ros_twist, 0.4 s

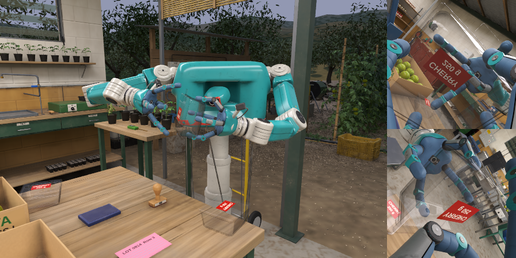R 534 -202 341, 43 88 -22, 90 -40 14, 61, tips 0 22 86, 74 0 123, 0 96 108, -74 0 123. L 559 -132 325, 16 -95 26, -5 26 97, 96, tips 0 50 124, 61 0 124, 0 -59 124, -57 0 123. Camera 1351 -146 451, -98 1 -21, 1 100 0

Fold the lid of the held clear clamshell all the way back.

right_twist: {linear: {x: -0.013, y: -0.049, z: 0.066}, angular: {x: -0.22, y: -0.22, z: -0.45}}
right_gripper: {position: 0.061}
right_thumb: {thumb_x: 0.000, thumb_y: 0.000, thumb_z: 0.000}
right_index: {index_x: 0.003, index_y: 0.000, index_z: -0.002}
right_middle: {middle_x: 0.000, middle_y: 0.000, middle_z: 0.000}
right_ring: {ring_x: -0.003, ring_y: 0.000, ring_z: -0.001}
left_twist: {linear: {x: 0.000, y: 0.000, z: 0.000}, angular: {x: 0.00, y: 0.00, z: 0.00}}
left_gripper: {position: 0.081}
left_thumb: {thumb_x: 0.000, thumb_y: 0.000, thumb_z: 0.000}
left_index: {index_x: 0.000, index_y: 0.000, index_z: 0.000}
left_middle: {middle_x: 0.000, middle_y: 0.000, middle_z: 0.000}
left_ring: {ring_x: 0.000, ring_y: -0.003, ring_z: 0.000}
